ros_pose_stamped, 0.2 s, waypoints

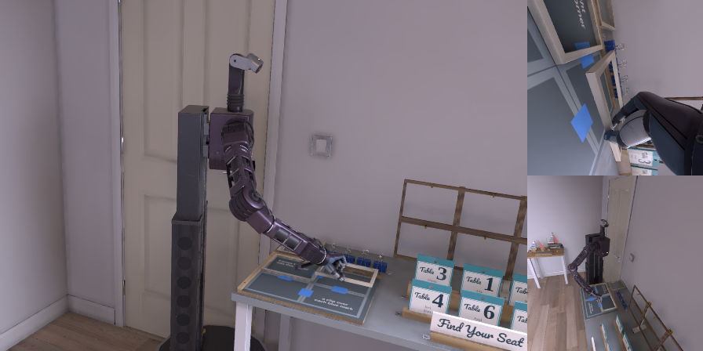R 473 -317 65, 64 -14 -76, 37 92 14, 0, tips 12 30 105, 14 49 106, 5 38 53, -9 36 47, -18 35 43. Base. Camera 170 -1879 838, 0 97 -26, 100 1 6
pose: {position: {x: 0.4734, y: -0.3172, z: 0.0647}, orientation: {x: 0.200, y: 0.916, z: 0.000, w: 0.347}}
gripper: {position: 0.0004}
thumb: {thumb_x: 0.0125, thumb_y: 0.0301, thumb_z: 0.1049}
index: {index_x: 0.0136, index_y: 0.0485, index_z: 0.1056}
middle: {middle_x: 0.0054, middle_y: 0.0377, middle_z: 0.0530}
ring: {ring_x: -0.0085, ring_y: 0.0357, ring_z: 0.0469}
little: {little_x: -0.0181, little_y: 0.0346, little_z: 0.0426}
base: {forward: 0.0000, left: 0.0000, turn_left: 0.000}

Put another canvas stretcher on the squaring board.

pose: {position: {x: 0.4731, y: -0.3160, z: 0.0527}, orientation: {x: 0.202, y: 0.916, z: -0.001, w: 0.347}}
gripper: {position: 0.0000}
thumb: {thumb_x: 0.0142, thumb_y: 0.0418, thumb_z: 0.1010}
index: {index_x: 0.0152, index_y: 0.0379, index_z: 0.1018}
middle: {middle_x: 0.0053, middle_y: 0.0372, middle_z: 0.0535}
ring: {ring_x: -0.0087, ring_y: 0.0355, ring_z: 0.0470}
little: {little_x: -0.0178, little_y: 0.0346, little_z: 0.0427}
base: {forward: -0.0001, left: 0.0001, turn_left: 0.000}
